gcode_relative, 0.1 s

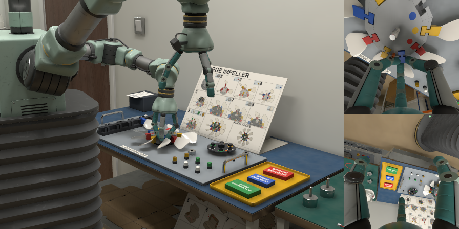R 389 -348 342, 0 0 -100, 0 100 0, 142, tips 0 -82 147, 71 41 147, -71 41 147. L 501 70 59, -10 -4 -99, 99 -7 -10, 7, tips 0 17 146, 11 -5 145, -3 -5 146. Base. Camera -177 -1342 584, 43 86 -27, 89 -45 0

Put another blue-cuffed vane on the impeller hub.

T2 G91 G1 X0.0 Y0.0 Z0.0 A0.0 B0.0 C0.0 S0.1
